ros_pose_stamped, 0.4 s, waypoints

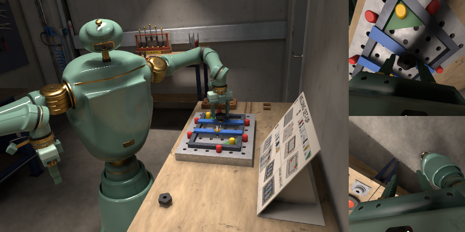R 365 -359 172, 1 0 -100, -100 1 -1, 50. L 348 412 105, -1 -1 -100, 49 87 -1, 58. Base. Camera 1194 -438 674, -75 51 -42, 60 79 -10
right_pose: {position: {x: 0.3654, y: -0.3590, z: 0.1720}, orientation: {x: -0.703, y: 0.711, z: -0.003, w: 0.004}}
right_gripper: {position: 0.0498}
left_pose: {position: {x: 0.3475, y: 0.4124, z: 0.1050}, orientation: {x: -0.252, y: -0.968, z: 0.004, w: 0.003}}
left_gripper: {position: 0.0584}
base: {forward: 0.0000, left: 0.0000, turn_left: 0.000}

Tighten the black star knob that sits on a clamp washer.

right_pose: {position: {x: 0.3655, y: -0.3587, z: 0.1719}, orientation: {x: -0.703, y: 0.712, z: -0.001, w: 0.001}}
left_pose: {position: {x: 0.3470, y: 0.4127, z: 0.1042}, orientation: {x: 0.217, y: -0.976, z: 0.002, w: 0.000}}
base: {forward: 0.0003, left: -0.0003, turn_left: 0.000}
